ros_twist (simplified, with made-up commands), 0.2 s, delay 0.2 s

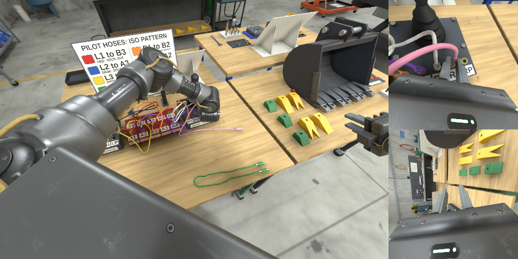R 634 -302 306, 83 35 -44, -20 -56 -81, 27. L 690 219 81, 71 27 -66, 35 -94 -1, 13. Base. Head 25 53. Camera 116 31 693, 54 26 -80, 42 -91 0

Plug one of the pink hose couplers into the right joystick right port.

right_twist: {linear: {x: 0.000, y: 0.000, z: 0.000}, angular: {x: 0.00, y: 0.00, z: 0.00}}
right_gripper: {position: 0.027}
left_twist: {linear: {x: -0.002, y: 0.003, z: -0.032}, angular: {x: 0.01, y: 0.06, z: 0.03}}
left_gripper: {position: 0.000}
cmd_vel: {linear: {x: 0.000, y: 0.000}, angular: {z: 0.00}}
head: {pan: 0.00, tilt: 0.00}
